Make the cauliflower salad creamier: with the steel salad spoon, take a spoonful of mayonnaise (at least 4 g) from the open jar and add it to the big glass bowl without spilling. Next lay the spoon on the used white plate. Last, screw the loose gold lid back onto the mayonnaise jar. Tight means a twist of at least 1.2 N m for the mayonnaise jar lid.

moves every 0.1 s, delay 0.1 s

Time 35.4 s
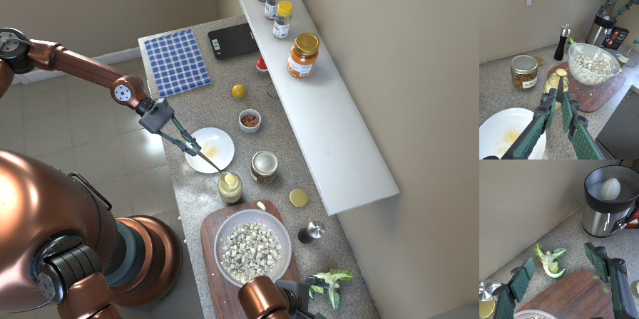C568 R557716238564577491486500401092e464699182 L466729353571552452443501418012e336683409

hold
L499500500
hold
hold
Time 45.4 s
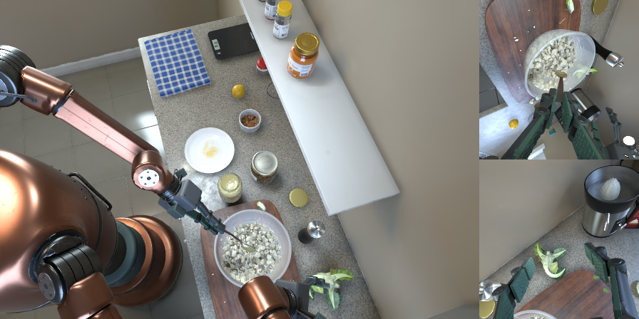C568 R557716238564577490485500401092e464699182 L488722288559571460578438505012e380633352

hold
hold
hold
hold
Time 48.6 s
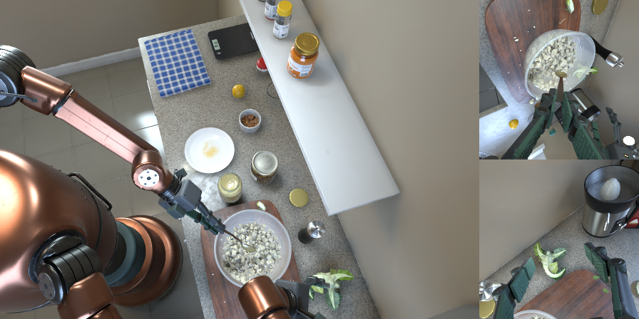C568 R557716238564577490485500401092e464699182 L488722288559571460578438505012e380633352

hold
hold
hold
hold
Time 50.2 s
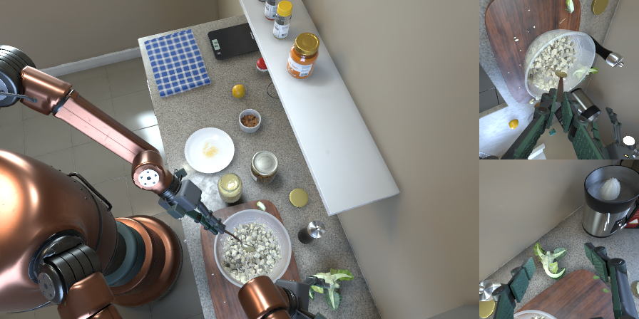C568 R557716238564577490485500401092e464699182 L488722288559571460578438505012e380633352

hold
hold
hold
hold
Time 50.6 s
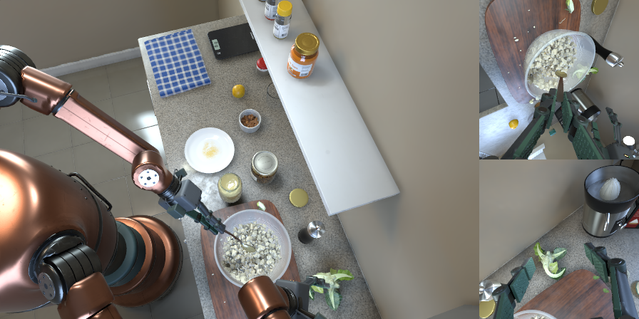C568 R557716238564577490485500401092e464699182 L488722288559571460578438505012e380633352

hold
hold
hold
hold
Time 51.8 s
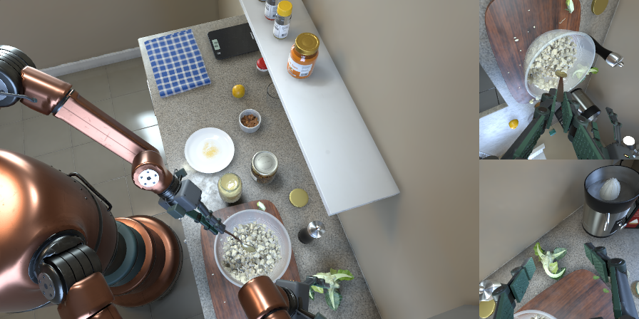C568 R557716238564577490485500401092e464699182 L488722288559571460578438505012e380633352

hold
hold
hold
hold
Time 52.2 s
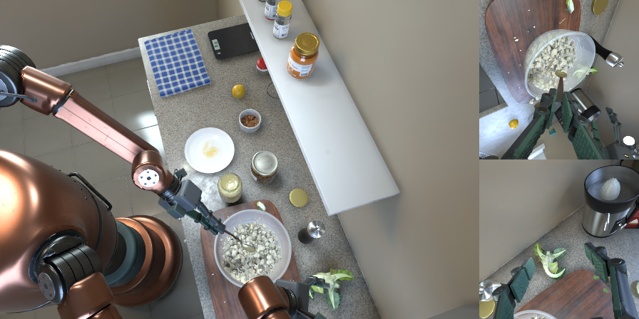C568 R557716238564577490485500401092e464699182 L488722288559571460578438505012e380633352

hold
hold
hold
hold
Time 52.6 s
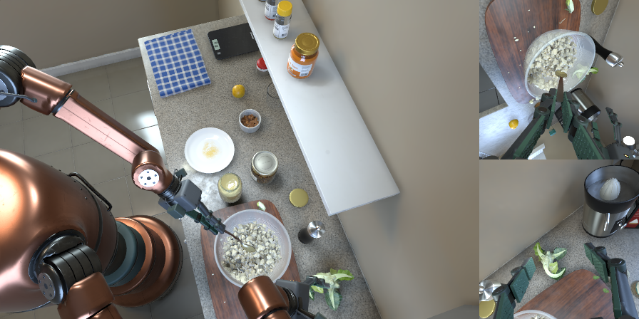C568 R557716238564577490485500401092e464699182 L488722288559571460578438505012e380633352

hold
hold
hold
hold
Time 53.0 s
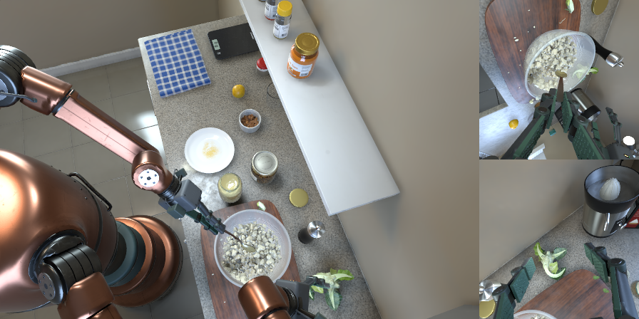C568 R557716238564577490485500401092e464699182 L488722288559571460578438505012e380633352

hold
hold
hold
hold
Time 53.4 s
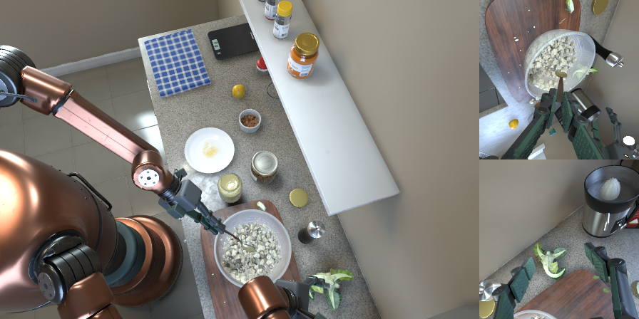C568 R557716238564577490485500401092e464699182 L488722288559571460578438505012e380633352

hold
hold
hold
hold
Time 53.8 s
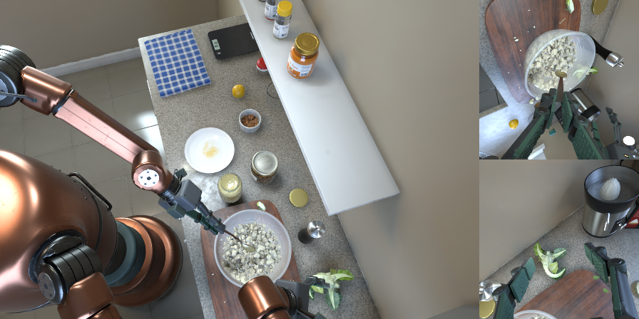C568 R557716238564577490485500401092e464699182 L488722288559571460578438505012e380633352

hold
hold
hold
hold
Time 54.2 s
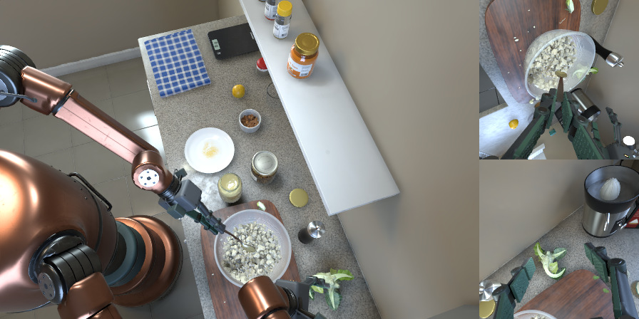C568 R557716238564577490485500401092e464699182 L488722288559571460578438505012e380633352

hold
hold
hold
hold
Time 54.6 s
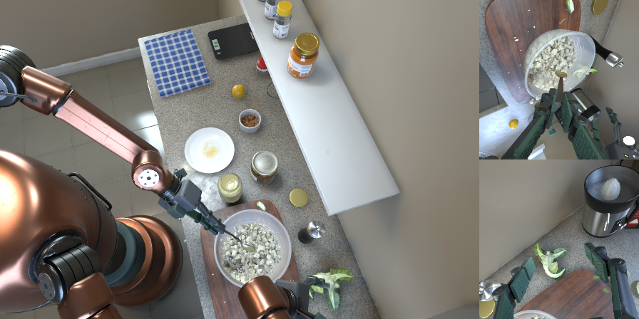C568 R557716238564577490485500401092e464699182 L488722288559571460578438505012e380633352

hold
L499500501505507496500
L499500501512515492500
L499499501521526486500
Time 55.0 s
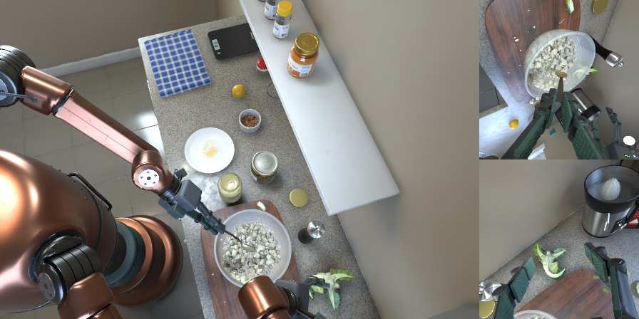C568 R557716238564577491485500401092e464699182 L488722288559571460578437503012e380633352

L499499500527533482500
L500499500531537479500
L499500500532539478500
L500499500533539478500
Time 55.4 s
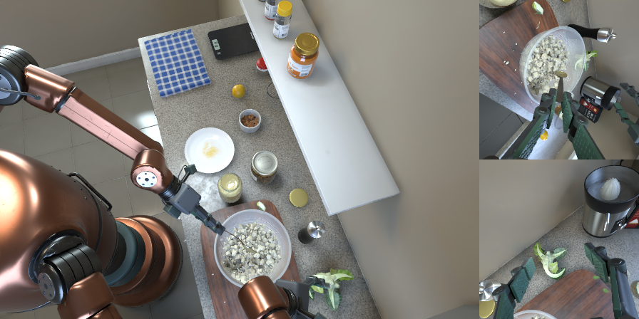C568 R557716238564577491486500401092e464699182 L488722289558571460556429457012e380635354

L499500500533539478500
L500499500532539478500
L499499500532540478500
L499499501532539479500e501510508
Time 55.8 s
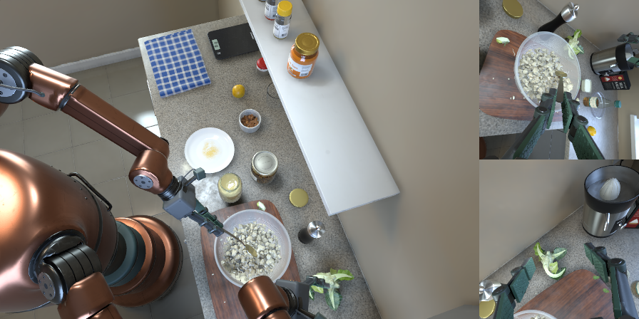C568 R557716238564577491486500401092e464699182 L488722288559571461505448415012e381638356

L499499501532538479500
L499500500527532482500
L499499500520525486500
L497499505511514491500
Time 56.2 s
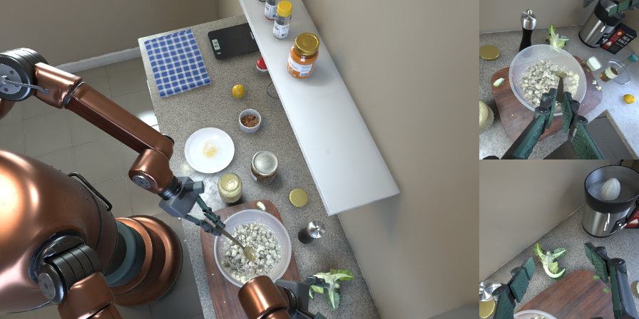C568 R557716238564577491486500401092e464699182 L488722289559571460454489412012e381642359

L495497512504506495500
L490496523499502497500
L486495533497501497500
L482494545496500495500
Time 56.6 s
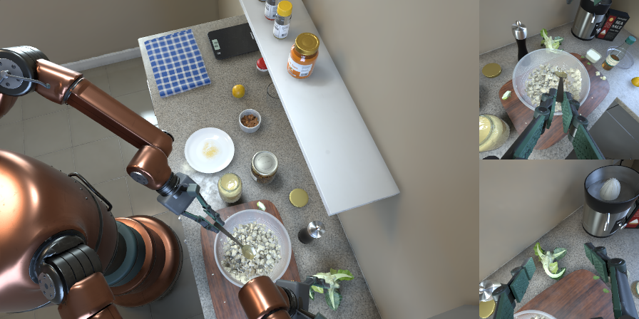C568 R557716238564577491486500401092e464699182 L486721292560569460443501418012e379643364

L479494552496500494500
L476496556496500495500
L475498556497500496500
L475502556497499496500
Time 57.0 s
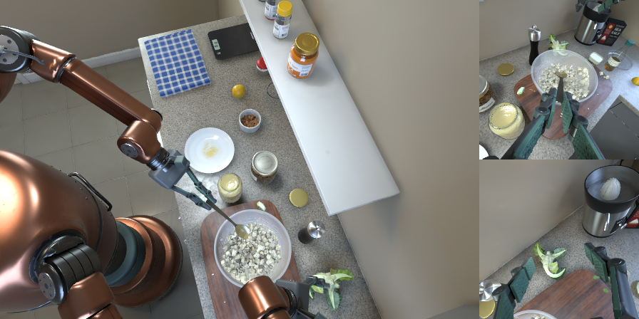C568 R557716238564577491486500401092e464699182 L480719309564563457443501418012e367648382

L474504556498498496500
L473507556498498497500
L473507556498498497500
L473507555497498497500
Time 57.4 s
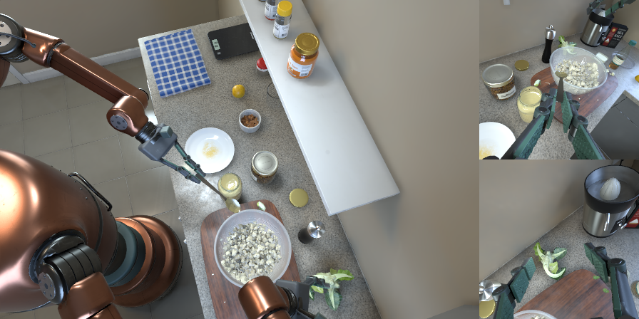C568 R557716238564577491486500401092e464699182 L469721332568559456445502417012e347660402

L474507555497498497500
L474509555498498497500e452534523
L476513553498498497500
L479519551498498497500
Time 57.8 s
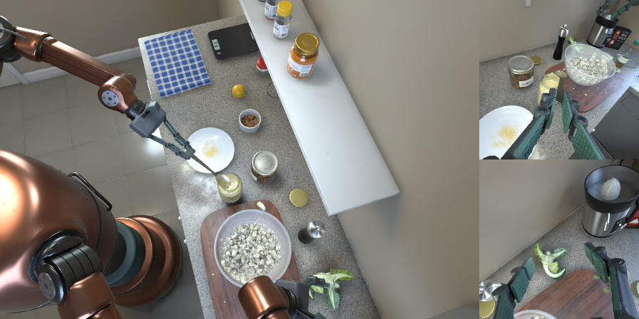C568 R557716238564577491486500401092e464699182 L461723350571555456447501415012e334670409

L482527548497498496500
L485534546497499496500
L488540544497499496500
L490542542497500496500
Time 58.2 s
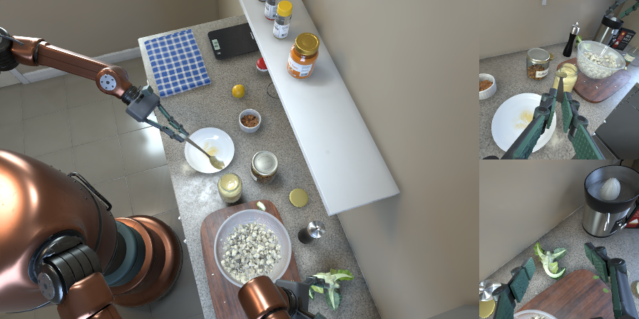C568 R557716238564577491486500401092e464699182 L454732368574551456449501414012e320687414

L491543540498500495500
L492539537498499496500
L493534531498499496500
L495524523
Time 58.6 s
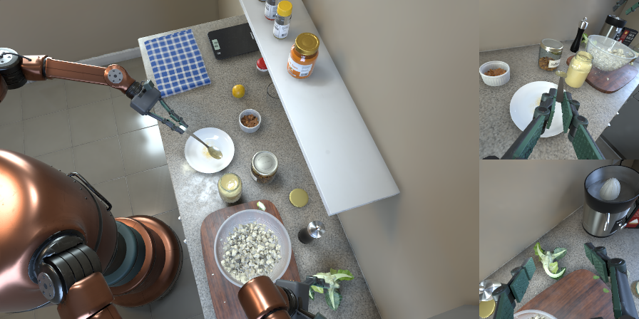C568 R557716238563577491486500401092e464699182 L451747383576546454448501414012e313708411

L496517515
L498508508500499499500
hold
hold
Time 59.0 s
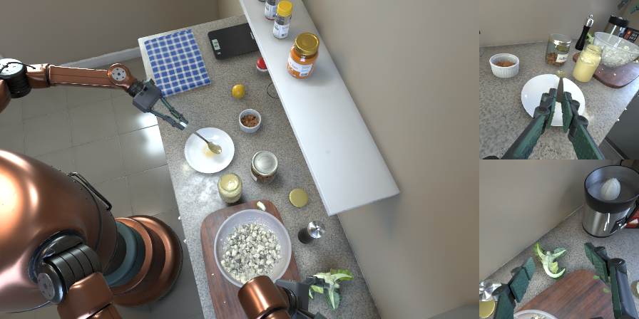C568 R557716238564577491486500401092e464699182 L449755389578543454449500414012e312716409

L500499500
hold
hold
hold
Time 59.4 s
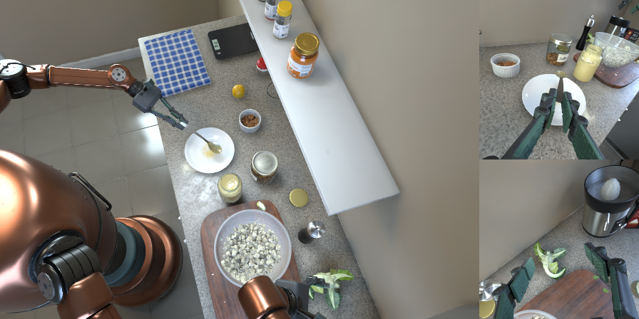C568 R557716238564577490486500401092e464699182 L449755390578543454449501414012e312716409

hold
L500499499
hold
hold
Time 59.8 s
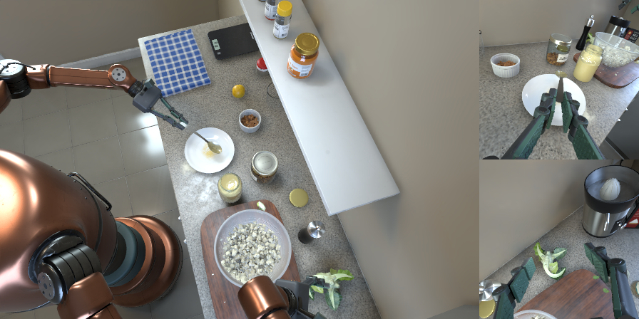C568 R557716238564577490485500401092e464699182 L450755390578543454449501414012e312716409

hold
hold
hold
hold
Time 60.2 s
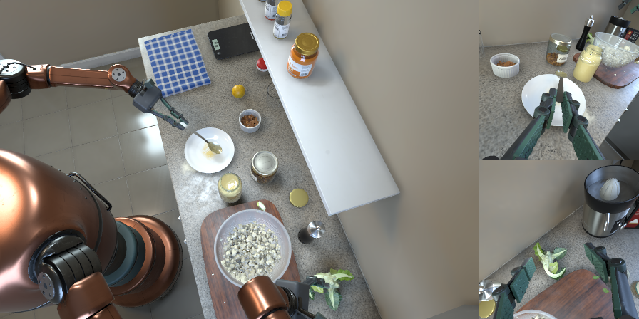C568 R557716238564577490485500401092e464699182 L450755389578543454449501414012e312716409

hold
hold
hold
hold
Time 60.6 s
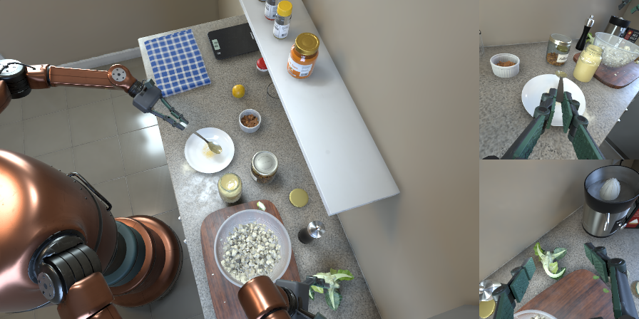C568 R557716238564577490485500401092e464699182 L450755389578543454449501414012e312716409

hold
hold
hold
hold
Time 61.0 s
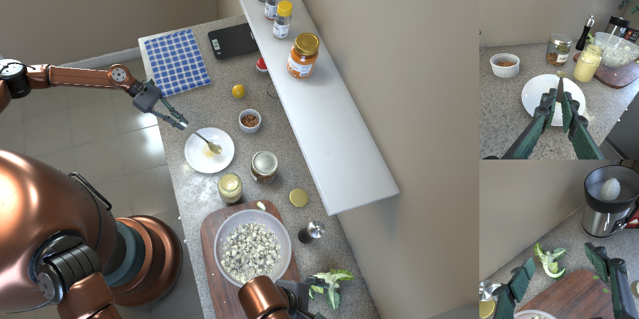C568 R557716238564577490485500401092e464699182 L450755389578543454449501414012e312716409

hold
hold
hold
hold
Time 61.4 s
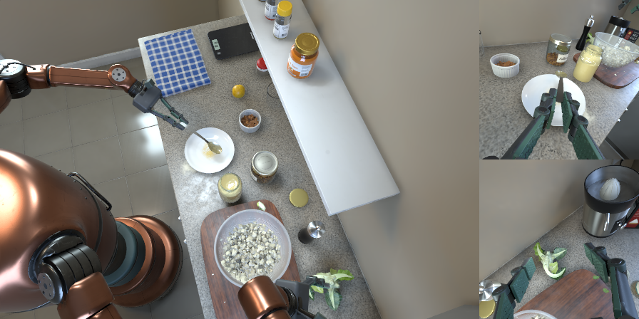C568 R557716238564577490485500401092e464699182 L450755389578543454449501414012e312716409

hold
hold
hold
hold
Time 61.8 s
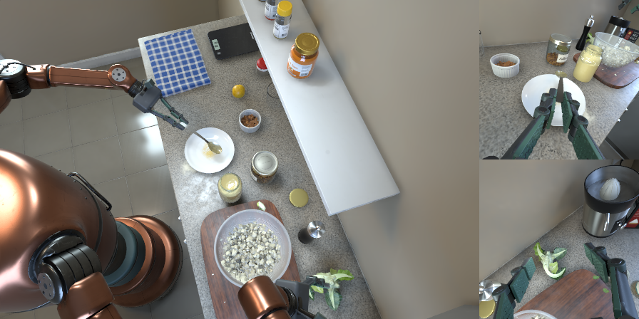C568 R557716238564577490485500401092e464699182 L450755389578543454449501414012e312716409

hold
hold
hold
hold
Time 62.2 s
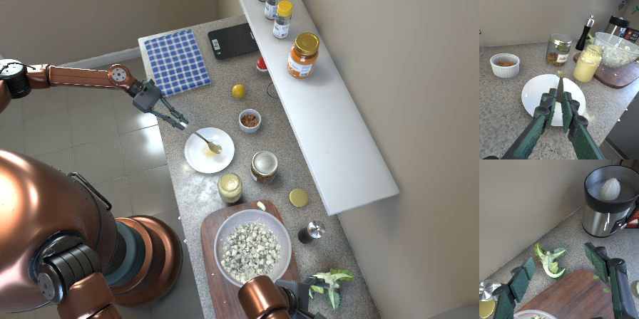C568 R557716238564577490485500401092e464699182 L450755389578543454449501414012e312716409

hold
hold
hold
hold
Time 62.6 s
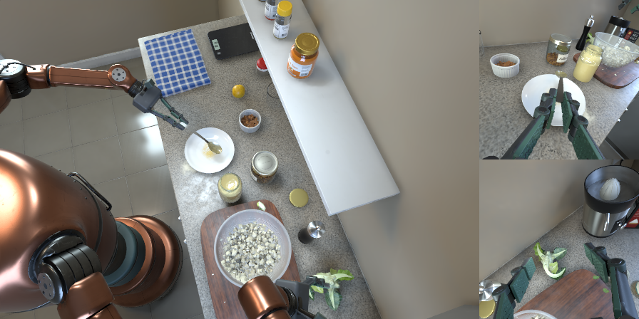C568 R557716238564577490485500401092e464699182 L450755389578543454449501414012e312716409

hold
hold
hold
hold
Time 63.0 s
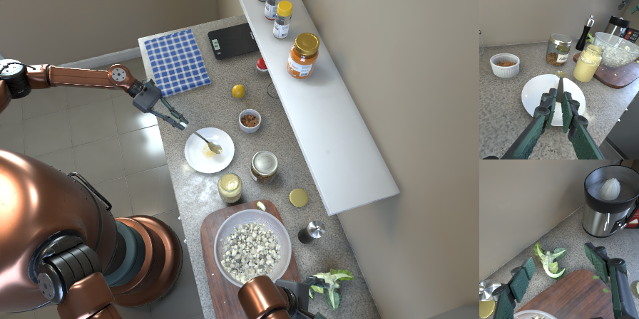C568 R557716238564577490485500401092e464699182 L450755389578543454449501414012e312716409

hold
hold
hold
hold
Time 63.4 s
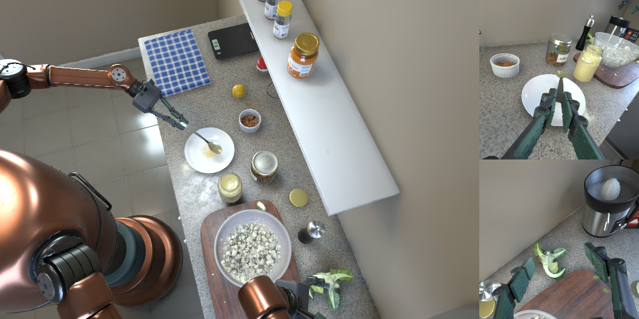C568 R557716238564577490485500401092e464699182 L450755389578543454449501414012e312716409

hold
hold
hold
hold
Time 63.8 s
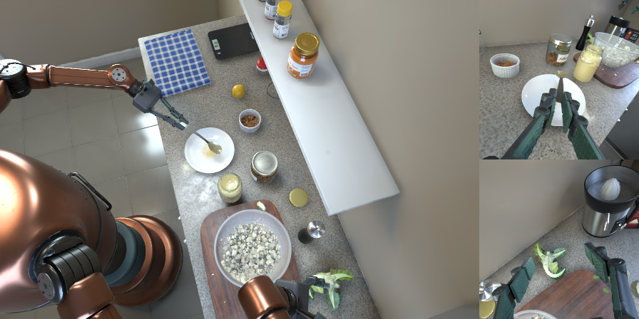C568 R557716238564577490485500401092e464699182 L450755389578543454449501414012e312716409

hold
hold
hold
hold
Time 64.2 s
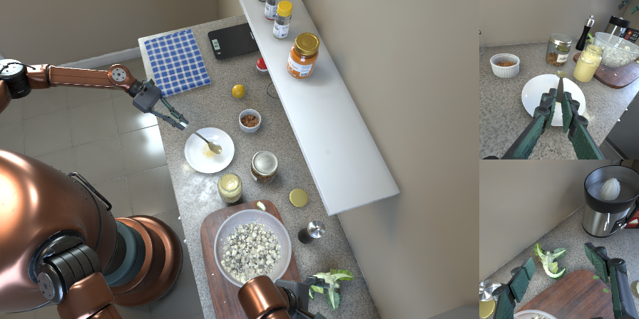C568 R557716238564577490485500401092e464699182 L450755389578543454449501414012e312716409

hold
hold
hold
hold
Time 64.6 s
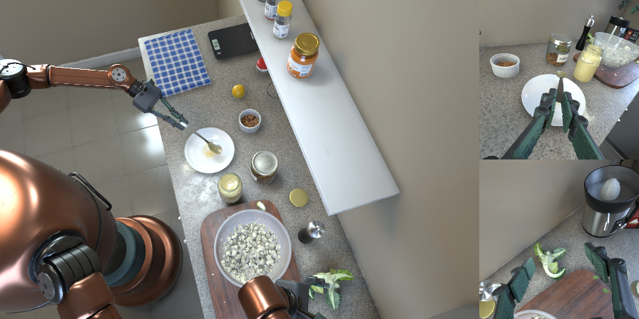C568 R557716238564577490485500401092e464699182 L450755389578543454449501414012e312716409

hold
hold
hold
L500503500499500499500
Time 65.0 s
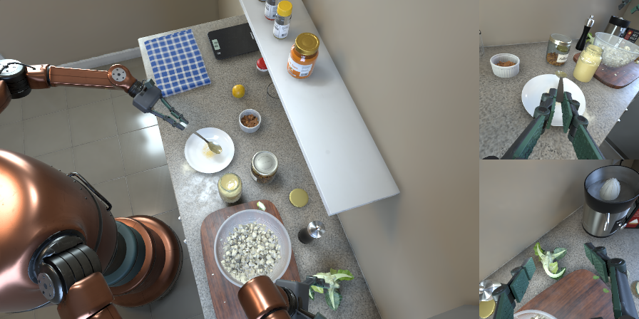C568 R557716238564577490485500401092e464699182 L450755389578543454449501414012e312716409

L499508501499500497500
L499516501497500495500
L498524501496500493500
L497531501494500491500
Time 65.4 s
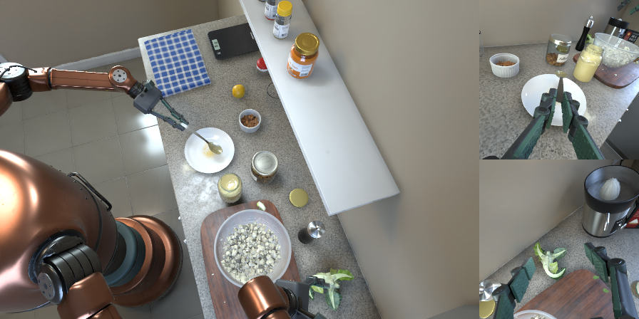C568 R557716238564577490486500401092e464699182 L450758390579539453449501414012e311724406

L497536501494499489500e497549475
L497536501494499489500e499546473
L498533501495499491500e503539474
L499527501496499493500
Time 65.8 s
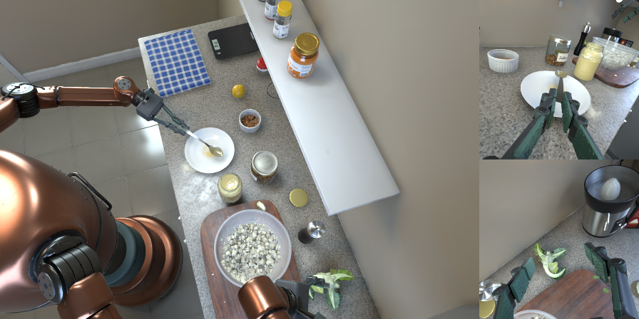C568 R557716238564577491486500401092e464699182 L449769390583527451449500414012e311737399

R499500501 L499522500497500495500
R498502505501499500500 L499516500
R497505511502498500500 L499512500499499498500
R495509521503497500500 L500508501
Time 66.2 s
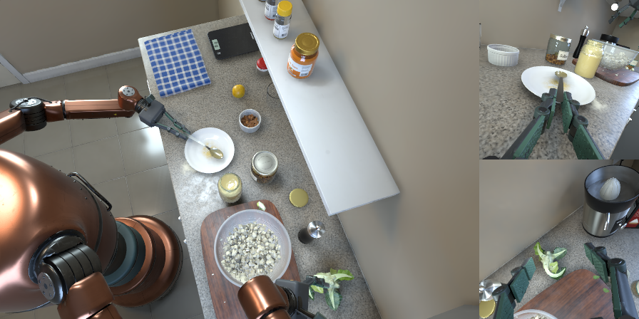C568 R557716238564577491486500401092e464699182 L448778390585519450449500414012e313746392

R493513531504495500500 L500506500500500499522
R490517543505493500500
R489521550505491500500 L499501501
R488522555505490500500 L497496501
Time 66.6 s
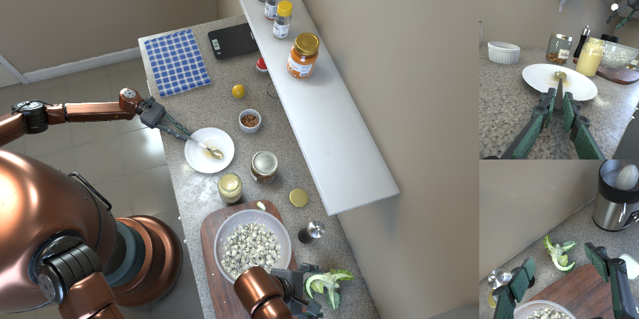C568 R555721248564577498491504400092e466702184 L448780390585518451450501414020e313748390

R488521556505490500500e513504512 L495491502
R488518558504490499500 L494484500500499501500
R488516558502490499500 L494481495501497503540
R488514559501490498500 L499480484503495506540
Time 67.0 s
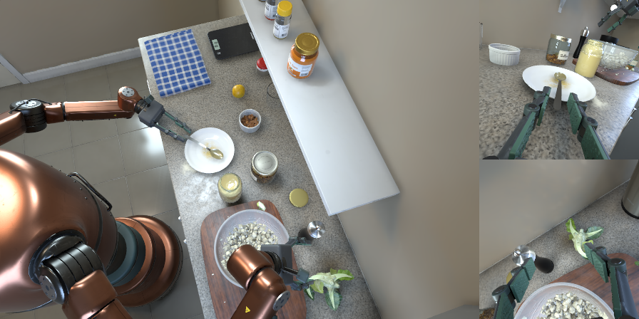C568 R551729271564576510504510401092e473703190 L447777390585519451450501413034e309746393

R488514559501490499500 L505482474505492509540
R488514559501490499500 L515486461506490512540
R489515557501491499500 L523490453506489513540
R492516554500491499500e524485527 L528493449505489512540
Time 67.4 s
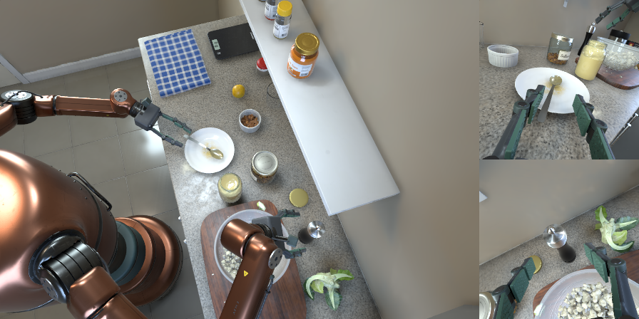C568 R547734289564575517515510402092e480701196 L449771383587529460458501409060e306739398

R495520549499492500500e523483528 L531493450504489510540
R500525542498494501500e522484529 L533493451502490509537
R505531536498496502500e521488532 L536493451501490508500e587414504
R511536530497498503500e519497532 L535494452500489507500e587426489
